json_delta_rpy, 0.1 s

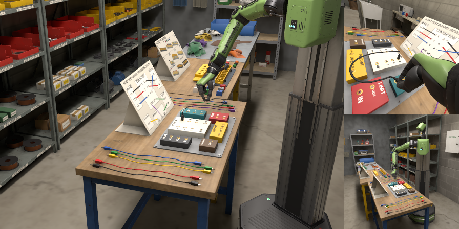R 273 -407 914, 6 27 -96, 98 -20 1, 1, tips 15 35 124, 16 57 126, 6 44 63, -10 42 56. Base. Camera 1613 1073 1676, -55 -73 -40, -80 60 1

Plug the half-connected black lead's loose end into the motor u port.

{"arm": {"position": {"x": -13.1, "y": -5.9, "z": -2.6}, "rotation": {"roll": 0.0, "pitch": 0.1, "yaw": 3.3}, "grip": 0.00}}
